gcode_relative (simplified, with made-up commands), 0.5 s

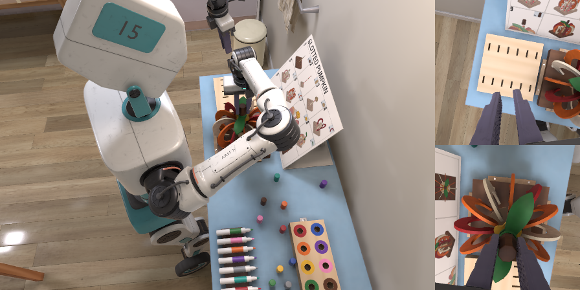R 398 55 210, 0 0 -100, -92 39 0, 27. L 444 280 304, 14 0 -99, 0 -100 0, 19. Base. Camera 83 -537 1138, 16 47 -87, 91 -41 -6

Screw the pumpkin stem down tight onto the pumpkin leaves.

T1 G91 G1 X-0.7 Y1.0 Z-0.2 A0.0 B0.0 C-55.0 S0.0
